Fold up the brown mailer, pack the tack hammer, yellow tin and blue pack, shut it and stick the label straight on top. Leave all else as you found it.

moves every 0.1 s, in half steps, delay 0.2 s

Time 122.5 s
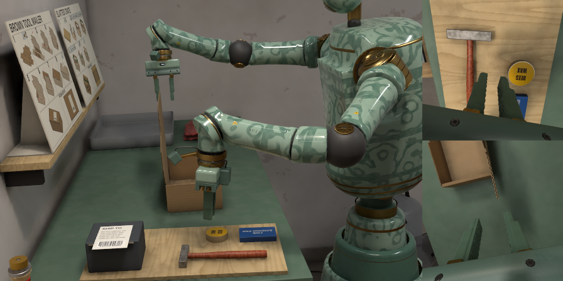C516 R457599712504598479400502493034e521567743 L493639558492600501516500599031e567589533

L527516460500484500500
L517510475
hold
hold
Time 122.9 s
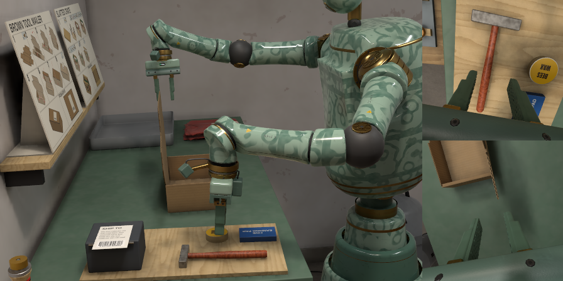C516 R457599712504598479400502493034e521567743 L499642550492600500505500600046e574588529

hold
L479520501500498500500
L458542500
L453550501
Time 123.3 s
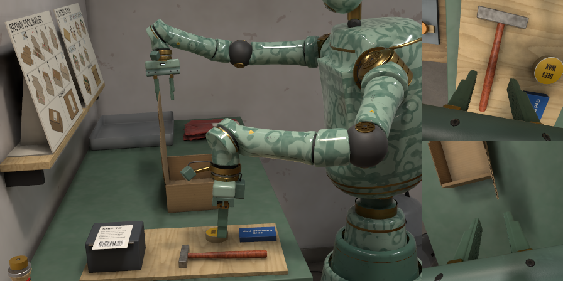C516 R457599713504598479400502493034e521567743 L499643549492600500505500600046e572589530

L461548501
L477544500
L493540500
L500524500
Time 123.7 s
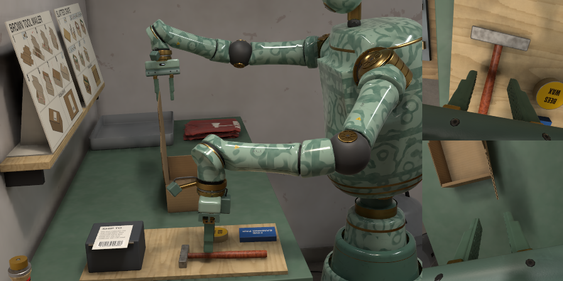C516 R457599713504598479400502493034e521567743 L490654550492600500504500600046e565595537

hold
hold
L500498500501500502460
L502500499501500502460
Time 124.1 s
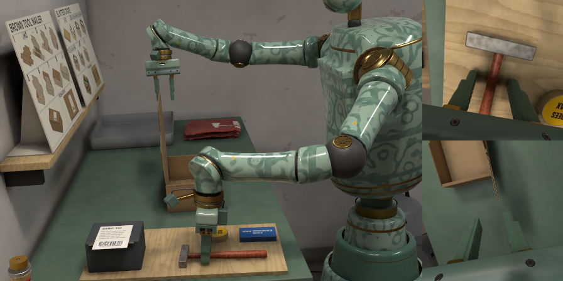C516 R457599713504598479400502493034e521567743 L489658550492600500504500600046e565596538

L502500499500500500460
L500498500500500500486
hold
hold
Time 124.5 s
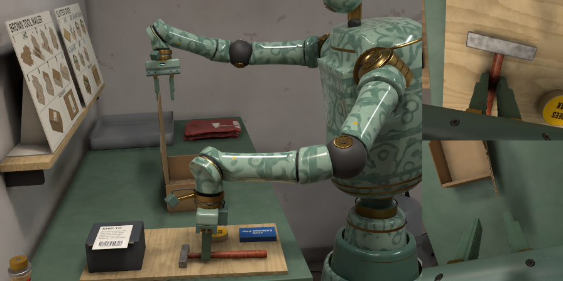C516 R457599713504598479400502493034e521567743 L489658550491600500504500600013e566596537

L501466506500502500500
L501434516500508500500
L501414532500514500500
L503412550500520500500
L504430575500530500500
